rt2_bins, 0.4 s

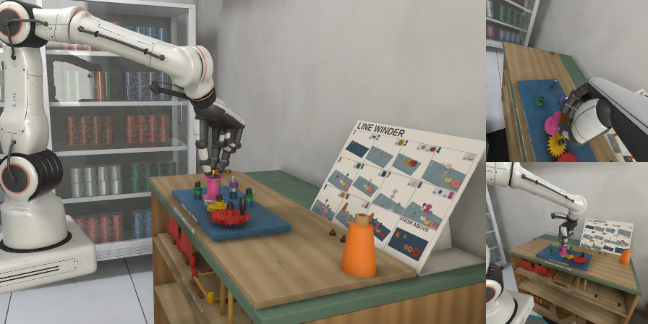R 469 -198 148, 0 1 -100, 88 48 0, 21, tips 22 46 176, 33 89 178, 9 89 177, -14 61 79, -31 59 72. Base. Camera -91 -1173 389, 55 81 -20, 83 -56 2

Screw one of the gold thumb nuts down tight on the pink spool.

0 128 128 127 127 128 103 242 128 128 128 128 128 128 128 128 128 128 128 128 128 128 128 128 128 128
